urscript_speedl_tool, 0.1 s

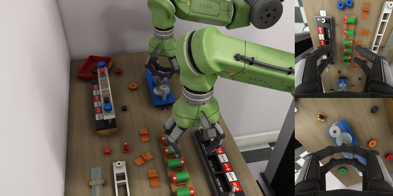R 35 592 791, 0 100 -1, -94 0 35, 0, tips 18 -7 129, 18 4 129, -18 5 131, -18 -6 130. L 87 533 441, 0 100 0, -99 0 -17, 55, tips 18 36 146, 18 -36 146, -18 -36 147, -18 36 146. Base. Camera 683, -2 66 75, 100 3 0

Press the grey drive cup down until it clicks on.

speedl(in_tool([-0.047, -0.004, -0.110, -0.01, -0.01, -0.99]), a=5) # right
rq_move(212) # right
set_thumb([0.000, -0.103, 0.015]) # right
set_index([0.000, 0.121, 0.019]) # right
set_middle([0.000, 0.131, 0.019]) # right
set_ring([0.000, -0.126, 0.024]) # right
speedl(in_tool([-0.002, 0.003, 0.001, 0.00, 0.00, 0.00]), a=5) # left
rq_move(142) # left
set_thumb([0.000, 0.000, 0.000]) # left
set_index([0.000, 0.000, 0.000]) # left
set_middle([0.000, 0.000, 0.000]) # left
set_ring([0.000, 0.000, 0.000]) # left
set_base([0.000, 0.000, 0.00])
